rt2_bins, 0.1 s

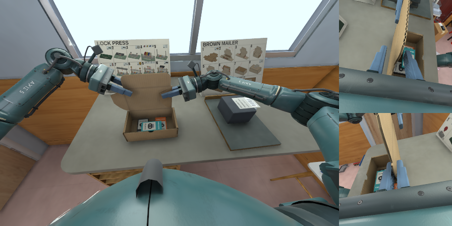R 498 -36 147, -1 97 -25, 100 1 0, 7. L 502 102 179, 0 -83 -55, -100 0 1, 35. Base. Head -7 46. Camera 109 -10 436, 69 -8 -72, -12 -99 0

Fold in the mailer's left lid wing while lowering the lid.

0 128 128 128 128 128 128 255 128 145 132 125 127 128 161 128 128 128 128 128
